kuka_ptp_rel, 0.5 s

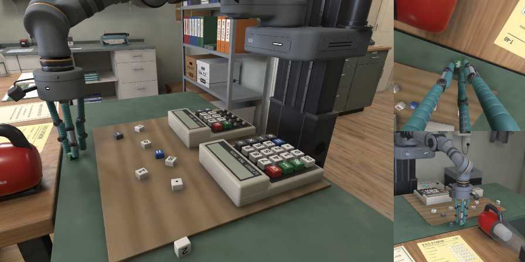R joints 10 -20 85 31 -20 72 107, 731 58 25, 3 1 -100, 88 -47 2, 27. Torso joints 885. Camera 663 676 328, -37 -83 -43, -91 41 0

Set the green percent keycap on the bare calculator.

PTP_REL {A1 4.56, A2 -6.26, A3 -5.12, A4 6.41, A5 0.20, A6 -1.20, A7 -5.46}
GRIP(23.0)
